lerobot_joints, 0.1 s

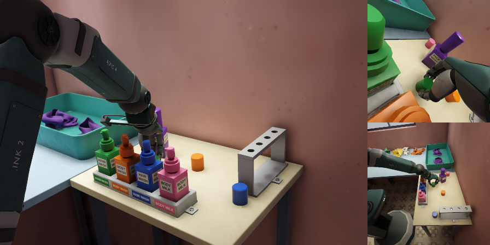R joints -22 27 100 20 0, 602 237 837, -6 -3 -100, 92 38 -7, 30, tips 15 23 124, 24 68 125, 6 68 125. Torso joints 469. Base. Camera 7 -395 1269, 71 61 -35, 63 -78 -7
{"j1.pos": -22.2, "j2.pos": 27.0, "j3.pos": 100.4, "j4.pos": 19.6, "j5.pos": -0.2, "grip.pos": 32, "thumb_x.pos": 15.1, "thumb_y.pos": 22.8, "thumb_z.pos": 124.1, "index_x.pos": 23.6, "index_y.pos": 67.8, "index_z.pos": 125.1, "middle_x.pos": 6.1, "middle_y.pos": 68.4, "middle_z.pos": 125.1, "t1.pos": 469.3, "forward.pos": 0.0, "left.pos": 0.0, "turn_left.pos": 0.0}

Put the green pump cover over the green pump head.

{"j1.pos": -22.3, "j2.pos": 23.9, "j3.pos": 98.5, "j4.pos": 24.6, "j5.pos": -0.1, "grip.pos": 16, "thumb_x.pos": 16.0, "thumb_y.pos": 35.6, "thumb_z.pos": 121.4, "index_x.pos": 22.8, "index_y.pos": 61.3, "index_z.pos": 124.0, "middle_x.pos": 6.4, "middle_y.pos": 61.9, "middle_z.pos": 123.2, "t1.pos": 469.4, "forward.pos": 0.1, "left.pos": 0.0, "turn_left.pos": 0.0}
